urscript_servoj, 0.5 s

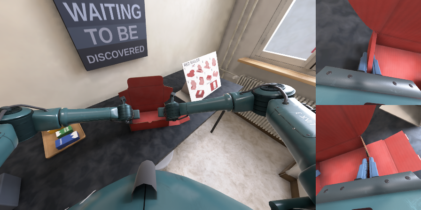R joints 83 29 -109 102 -146 67 -84, 547 -96 51, 66 -1 -76, -3 -100 -2, 8. L joints 76 30 -103 96 -143 66 -93, 558 118 22, 59 5 -81, 6 -100 -1, 9. Torso joints 322. Base. Camera 112 -7 516, 74 -6 -67, -9 -100 0
servoj([1.4423, 0.5082, -1.8963, 1.7878, -2.5438, 1.1608, -1.4695]) # right
rq_move(238) # right
servoj([1.3314, 0.5244, -1.7942, 1.6766, -2.4942, 1.1584, -1.6190]) # left
rq_move(234) # left
set_torso([0.322])
set_base([0.000, 0.000, 0.0000])

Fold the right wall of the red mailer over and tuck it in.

servoj([1.5308, 0.5667, -1.8562, 1.8463, -2.3841, 1.1776, -1.5719]) # right
rq_move(154) # right
servoj([1.3287, 0.5296, -1.8005, 1.6798, -2.4994, 1.1435, -1.6324]) # left
rq_move(255) # left
set_base([0.000, 0.000, 0.0002])
